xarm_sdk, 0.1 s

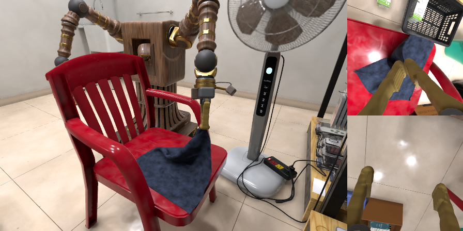R 475 -239 452, 0 0 -100, 0 100 0, 100. L 474 577 535, 32 20 -93, 78 50 38, 0. Camera 987 797 826, -75 -50 -42, -56 83 0
right.set_servo_cartesian([474.8, -238.9, 452.4, -180.0, -0.2, 180.0])
right.set_gripper_position(850)
left.set_servo_cartesian([474.4, 577.1, 535.4, 157.9, 0.4, 122.8])
left.set_gripper_position(0)

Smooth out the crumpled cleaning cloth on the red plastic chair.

right.set_servo_cartesian([474.9, -238.7, 452.6, -180.0, -0.1, 180.0])
left.set_servo_cartesian([459.4, 572.2, 547.1, 161.0, -0.9, 121.3])
